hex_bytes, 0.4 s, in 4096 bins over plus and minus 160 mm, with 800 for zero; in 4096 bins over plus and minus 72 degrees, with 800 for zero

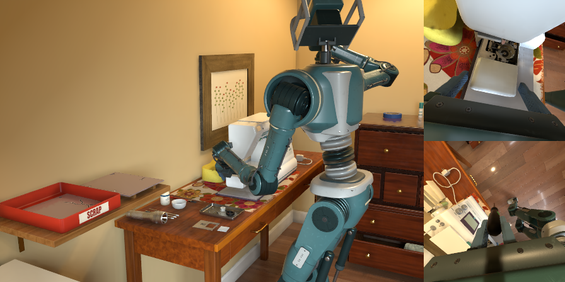R 497 198 1973, 1 100 0, 66 0 -75, 25. L 96 555 1786, 30 76 57, 88 0 -47, 110. Base. Camera 1382, 0 21 98, 100 2 0

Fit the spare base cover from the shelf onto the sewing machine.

800800800800800800FF57FC7F6549800800800003800800800
